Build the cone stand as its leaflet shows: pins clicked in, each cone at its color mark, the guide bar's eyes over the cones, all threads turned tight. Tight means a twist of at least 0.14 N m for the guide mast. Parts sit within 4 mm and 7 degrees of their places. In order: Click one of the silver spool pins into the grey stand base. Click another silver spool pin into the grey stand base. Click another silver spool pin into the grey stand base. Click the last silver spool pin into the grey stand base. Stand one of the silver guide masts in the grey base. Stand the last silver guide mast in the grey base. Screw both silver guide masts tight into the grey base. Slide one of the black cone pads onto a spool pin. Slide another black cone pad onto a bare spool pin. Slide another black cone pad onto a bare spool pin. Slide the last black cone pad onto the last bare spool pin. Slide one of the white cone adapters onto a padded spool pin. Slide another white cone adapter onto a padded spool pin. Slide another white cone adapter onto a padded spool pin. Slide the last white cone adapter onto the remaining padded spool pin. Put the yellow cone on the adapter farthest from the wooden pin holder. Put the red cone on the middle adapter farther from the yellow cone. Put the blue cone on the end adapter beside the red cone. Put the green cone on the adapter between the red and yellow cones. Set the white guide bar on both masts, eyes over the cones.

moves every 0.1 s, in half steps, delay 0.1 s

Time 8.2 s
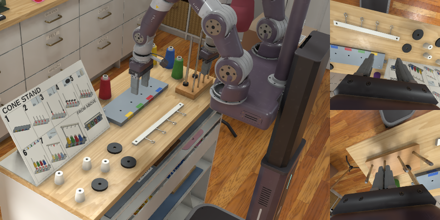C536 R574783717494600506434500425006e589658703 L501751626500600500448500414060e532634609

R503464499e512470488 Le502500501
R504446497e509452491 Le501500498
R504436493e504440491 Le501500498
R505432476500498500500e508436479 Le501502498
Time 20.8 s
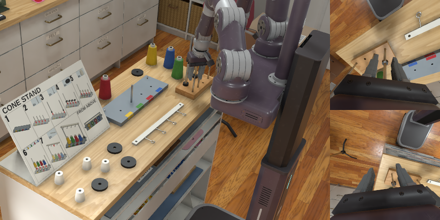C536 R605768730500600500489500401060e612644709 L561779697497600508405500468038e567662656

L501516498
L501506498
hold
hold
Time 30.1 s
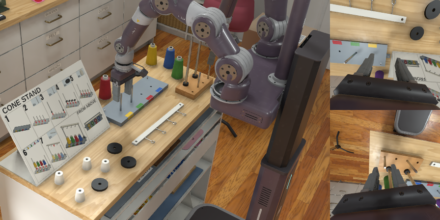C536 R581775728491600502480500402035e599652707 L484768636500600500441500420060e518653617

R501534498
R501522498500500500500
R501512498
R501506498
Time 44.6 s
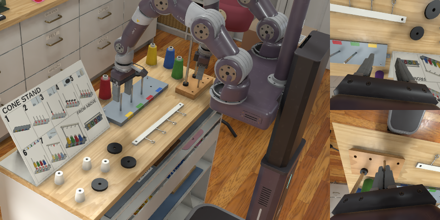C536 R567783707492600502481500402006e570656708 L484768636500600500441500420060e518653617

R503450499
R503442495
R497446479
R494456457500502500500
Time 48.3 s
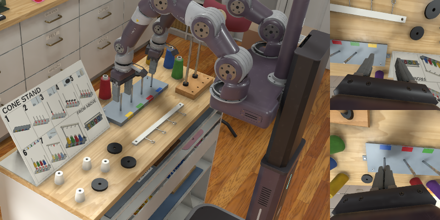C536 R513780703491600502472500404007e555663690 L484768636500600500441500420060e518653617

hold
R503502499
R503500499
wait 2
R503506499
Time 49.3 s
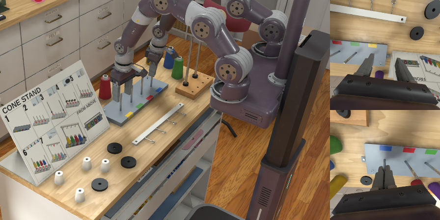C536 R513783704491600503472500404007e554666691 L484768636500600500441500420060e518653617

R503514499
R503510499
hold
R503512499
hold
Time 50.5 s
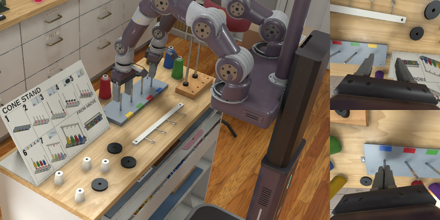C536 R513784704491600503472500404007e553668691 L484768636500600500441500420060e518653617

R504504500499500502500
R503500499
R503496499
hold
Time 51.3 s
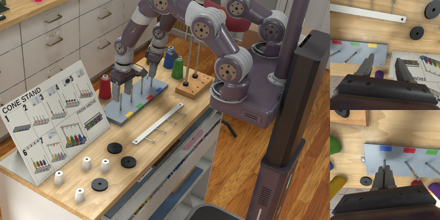C536 R513784704490600502472500404007e554667691 L484768636500600500441500420060e518652617

hold
hold
R503496499
R503482499
R503464499
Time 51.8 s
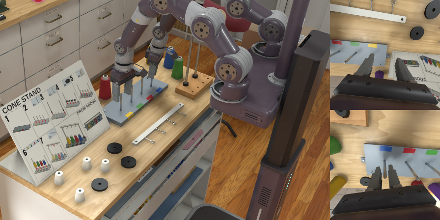C536 R513784704491600502472500404022e554667691 L484768636500600500441500420060e518653617

R503446499
R503440499
hold
R502496501
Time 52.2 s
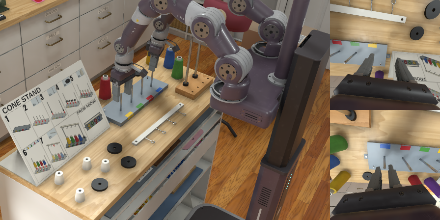C536 R513773703490599503472500404022e557659690 L484768636500600500441500420060e518653617

hold
hold
hold
hold
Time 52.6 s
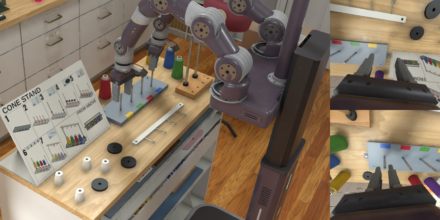C536 R513774704491600502472500404022e557659690 L483768636500600500441500420060e518653617

hold
hold
R501496498 L502494501
R501484498e497488501 L502484501e497488501
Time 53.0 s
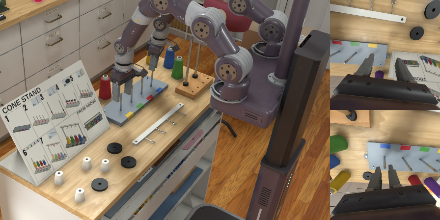C536 R513774704491600502472500404022e557659690 L484768636500600500441500420060e518653617

R503466499e497470501 L503466499e497470501
R503452499e499458502 L503452499e498456499
R504446500e502452501 L503444499e501452498
R503444499e502452501 L503444499e501452498
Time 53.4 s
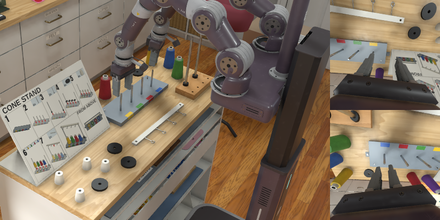C536 R513767703491600502472500404022e557653690 L484760636500600500441500420060e518646617

R502450501e500456500 L503450499e500456500
R502456501e499460502 L503456499e497460501
R502456501e499460502 L502458501e497460501
R503456499e497460501 L502458501e497460501
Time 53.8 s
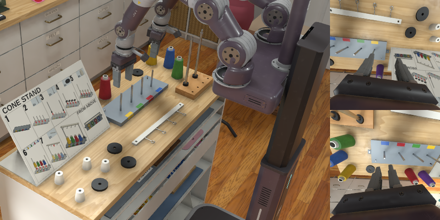C536 R513756704491600502472500404022e557643690 L484750636500600500441500420060e519636616

R503466499e495468502 L503466499e494468504
R503482499e495484502
L503494499
R503500499
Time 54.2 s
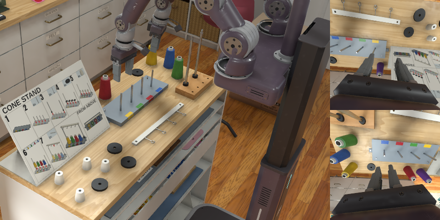C536 R513751704491600502472500404022e557636690 L484745636500600500441500420060e518629617

hold
hold
R519498494
R535498488 L504498500
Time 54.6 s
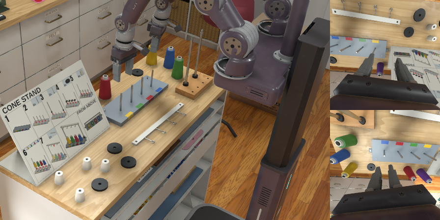C536 R513751703491600502472500404022e557636690 L484745636500600500441500420060e518629617

R556498481 L514494509
R577498475 L527490522
R595498469499500497500 L543484539
R603498466498500495509 L557482552
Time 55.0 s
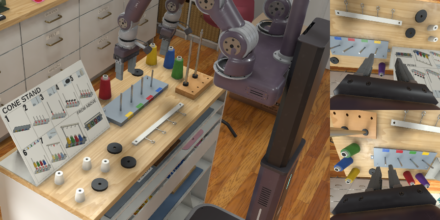C536 R526751699490600503472500404022e559631689 L487744639500600500441500420060e520628618

R595498470 L559480558502502501500
R581500475499500497500 L556482554
R573498478499500497510 L555482551501502498496
R579498485499500497500 L559482553501502498500
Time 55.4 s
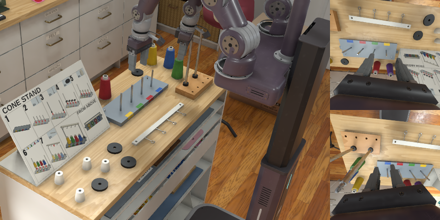C536 R545751693493600502472500404041e563625688 L499740650499600500440499420060e527624625

R587498491497500496500 L562480559501502498500
R597500503497500496511 L569478565501502498496
R605500518 L576476573500504500500
R605498536500500496508 L580474577500504500496
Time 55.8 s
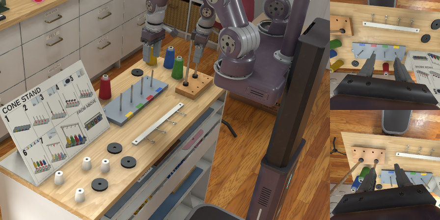C536 R563751693494600501472500404052e567623691 L512736663500600500438499421052e536622631

R603498553 L584474579
R594500568500500496500 L582474578503502499496
R585500577501500494500 L580474577503504499500
R579498585501500494500 L580474577
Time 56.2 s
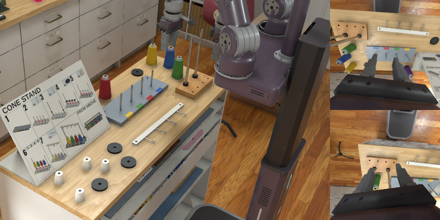C536 R583751705496600500472499404060e579623707 L529731680499600500437499423044e548620639

R576498586 L580474577501504498500
R572498582502500496500 L581478575
R562498573503500495500 L581486575
R547496559 L575502570503502499500
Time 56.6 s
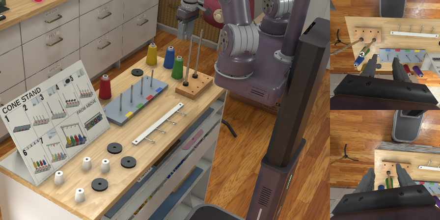C536 R599751722498600500473499404060e598623722 L546726696499600499435499424044e559622645

R532496540e570516416 L561518558e521520521
R518498522501500498500 L542530538501502498500
R513498506 L523534516
L509524504
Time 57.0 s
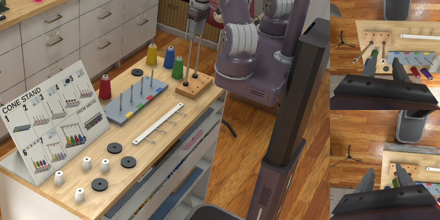C536 R604751730500600500472500404060e608624717 L557731707499600499434499425044e566629653

L503512499503500499500
hold
hold
hold
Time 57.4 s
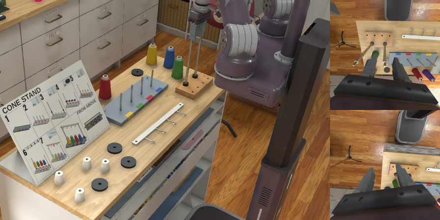C536 R605751730500600500472500404060e610625713 L558733708500600500434500425044e566631654

hold
hold
L500498496
hold
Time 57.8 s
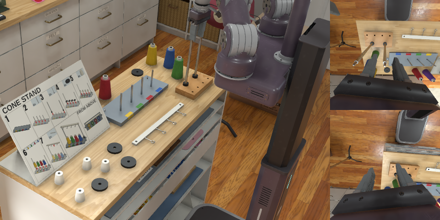C536 R605751730500600500472500404060e610625713 L558733708500600500434500425044e566631654

R500496496
L500498496
R500498496
hold
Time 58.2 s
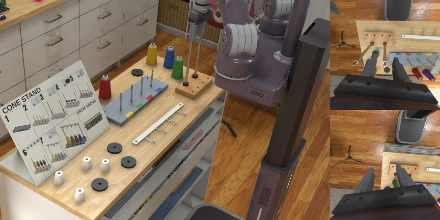C536 R605750730500600500473500404060e610625713 L558733708500600500434500425044e566631654

hold
L498512499
L494528499
L490548502
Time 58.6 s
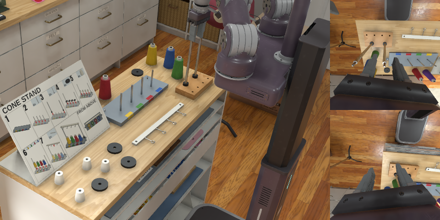C536 R605751730500600500472500404060e610625713 L558735708500600500434500425044e566632655

L486558506500500500500
L486558506
L488546505
L494532504
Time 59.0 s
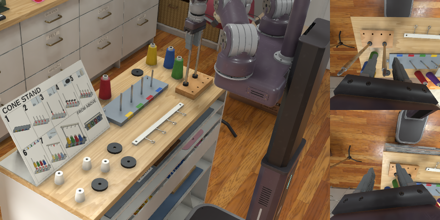C536 R605751730500600500472500404060e610625713 L555746710500600499434500425044e564641659

L497518501
L498506499
L499500497
hold
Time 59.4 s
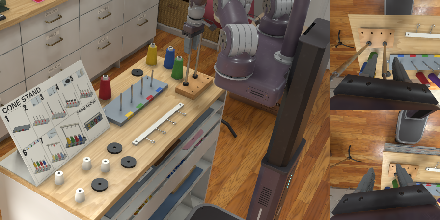C536 R605751730500600500472500404060e610625713 L554750710500600500434500425044e563645660

L502498496500500500460
L501498498500500500460
L501498498500500500473
hold
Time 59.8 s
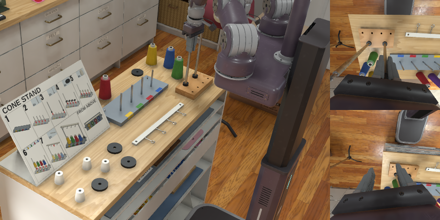C536 R605751730500600500472500404060e610625713 L554750710500600500434500425011e563646660

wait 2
L500482496
L500464496
L502446496
L498434495
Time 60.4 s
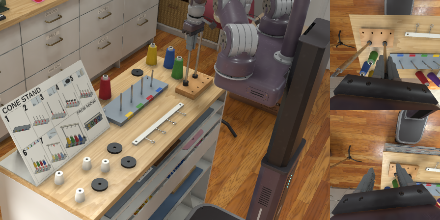C536 R605751730500600500472500404060e610625713 L554747710500600500434500425011e563643659

L483428485
L463430471
L440438455
L422450442
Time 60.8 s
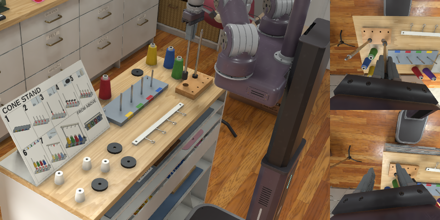C536 R605751730500600500472500404060e610625713 L550733708500600500434500425011e561633654

L412462435
L409472431
L409478431
L409480431
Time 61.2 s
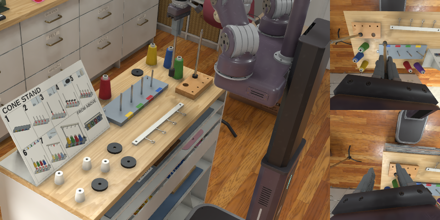C536 R605751730500600500472500404060e610625713 L533725696500600500434500425011e552623645

L409480431
L407480430
L405482429
L406482432
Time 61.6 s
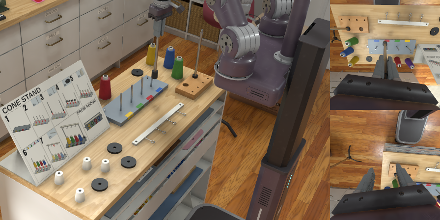C536 R605751730500600500472500404060e610625713 L513721682501600500434501425011e542620637

L408480433
L409480431
L407484430
L407490430
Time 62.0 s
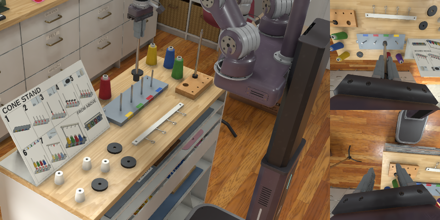C536 R605751730500600500473500404060e610625713 L494717669501600500434501425011e533619628

L408504433499500502500
L413524437
L426552446
L443572457
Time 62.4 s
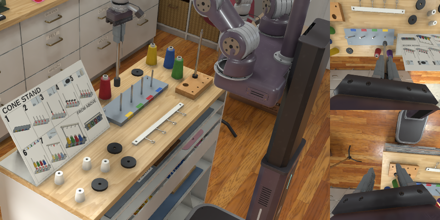C536 R605750730500600500472500404060e610625713 L475718656501600500434501425011e523624622

L465580472
L482578482
L495560493
L499540497
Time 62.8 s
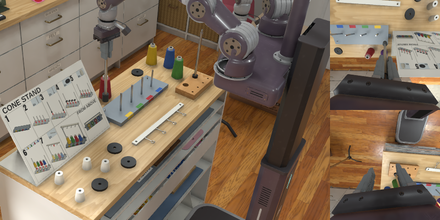C536 R604750730500600500472500404060e610625713 L466734650500600500434500425011e514635621

L501520498
hold
hold
hold
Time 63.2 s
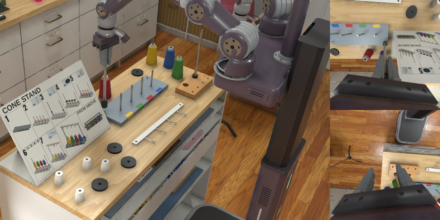C536 R605750730500600500472500404060e610625713 L466739649500600500434500425011e513639622

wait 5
L505498498
hold
hold
hold
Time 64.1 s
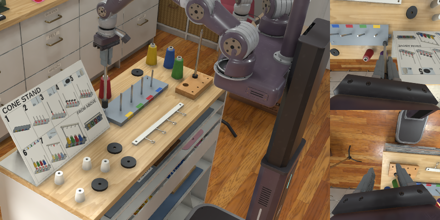C536 R605750730500600500472500404060e610625713 L466740650500600500434500425011e513639622

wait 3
L501502503
L503510508
L504514506
L502516501
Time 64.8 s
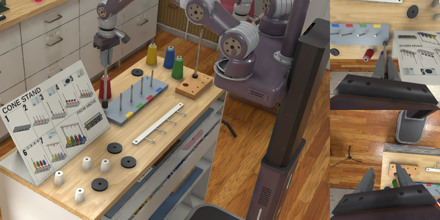C536 R605750730500600500472500404060e610625713 L466741651500600500434500425011e513640622

L501514498
L502512496
hold
hold
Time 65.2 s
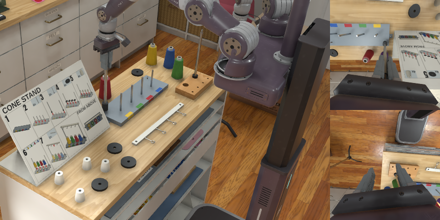C536 R605750730500600500472500404060e610625713 L466744651500600500434500425011e512642623

hold
L501502498
L501506498
L501506498
L501504498500500500533
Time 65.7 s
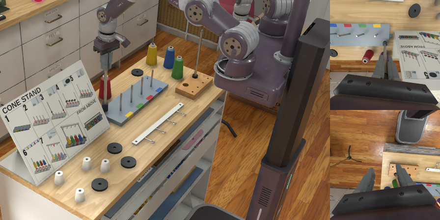C536 R605750730500600500472500404060e610625713 L466745651500600500434500425011e512643623

hold
hold
hold
R499496497 L504498495
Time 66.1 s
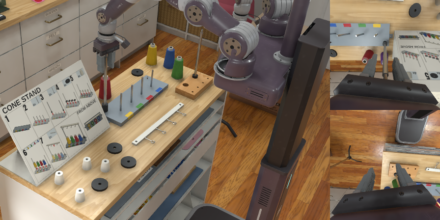C536 R605750729500600500472500404060e610625713 L466746651500600500434500425044e512644623

R487490496 L513496486
R470482494500502500496 L525494476
R448472493500504500500 L535490468
R428462492499506502488 L539484466
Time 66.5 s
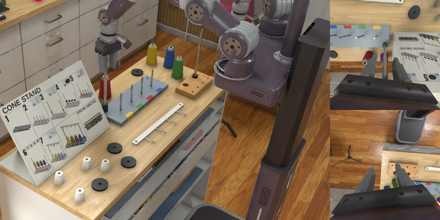C536 R601749729500600500472500404056e608624712 L469746649500600500434500425044e513641622

R411454490499508502500 L527470476500494500500
R403450488499510502500 L511454492500486500500
R409454491499508502500 L496440507501480498500
R422460491499506502500 L488436516501478498500
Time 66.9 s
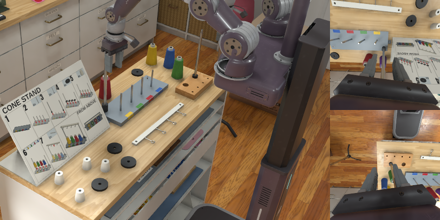C536 R584740728500600500467500406044e600618704 L474740644499600500437500422044e516632620

R443470494499504502500 L487446518500482500500
R464480496 L492466512498490499500
R484490497 L495480506
hold
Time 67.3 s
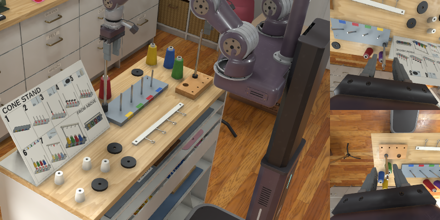C536 R571734727500600500464500407044e595616700 L471729648500600500447500415044e518628620

R501498498
R501498498 L504500497
hold
hold
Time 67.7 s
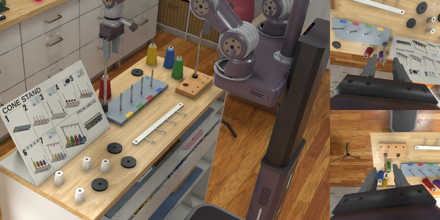C536 R571734726500600500464500407044e595616700 L471728648500600500448500415044e518628620

hold
hold
R503498499
R504498502
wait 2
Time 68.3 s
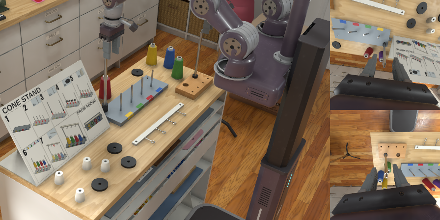C536 R571734727500600500464500407044e595616700 L471729648500600500447500415044e518628620

hold
R496512498
R492528503
R486544506
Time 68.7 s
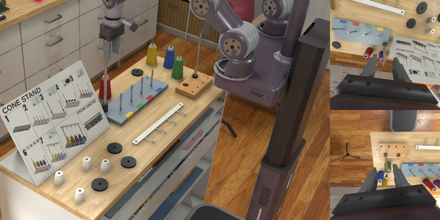C536 R570735727500600500464500407044e595617701 L471729648500600500447500415044e518628620

R481556506502502501500
R482556505
R487546505
R493530501
